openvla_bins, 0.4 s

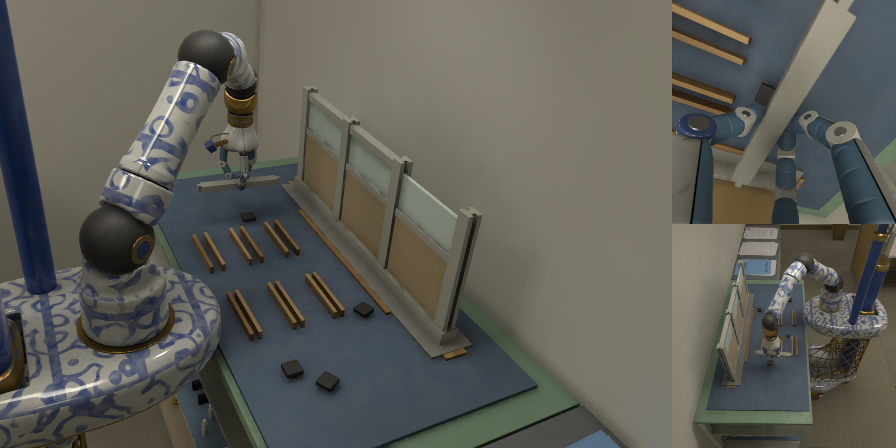R -238 -109 1491, -10 85 52, -34 -52 78, 11, tips 0 -27 146, 6 5 144, -4 5 145. Base. Camera 818, 9 -85 -51

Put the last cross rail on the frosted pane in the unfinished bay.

180 106 73 126 165 152 50 128 128 128 128 128 128 128 128 128 128 128 128
